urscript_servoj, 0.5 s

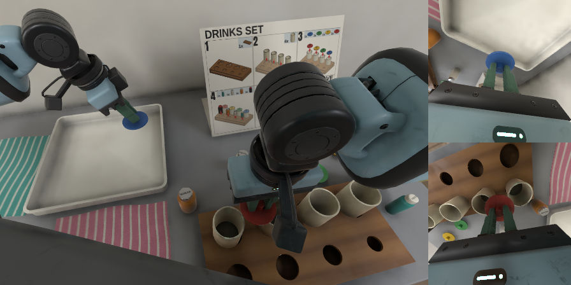R joints 115 19 -80 124 93 -100 85, 337 -33 153, 0 -1 -100, -36 93 -1, 16. L joints 108 65 -75 113 89 -79 -4, 503 289 142, 21 -24 -95, 77 63 1, 17. Torso joints 392. Base. Head 12 52. Camera 193 16 488, 60 13 -79, 21 -98 0
servoj([2.0105, 0.3264, -1.3984, 2.1709, 1.6288, -1.7369, 1.4754]) # right
rq_move(217) # right
servoj([1.8795, 1.1421, -1.3004, 1.9782, 1.5529, -1.3744, -0.0625]) # left
rq_move(217) # left
set_torso([0.392])
set_base([0.000, 0.000, 0.0000])
set_head([0.2103, 0.9062])

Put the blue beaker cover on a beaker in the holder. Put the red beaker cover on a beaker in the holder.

servoj([1.9872, 0.1787, -1.4406, 2.1412, 1.5807, -1.7126, 1.5115]) # right
rq_move(224) # right
servoj([1.8775, 1.2204, -1.2776, 2.0699, 1.5753, -1.3846, -0.0382]) # left
rq_move(224) # left
set_head([0.2116, 0.9059])
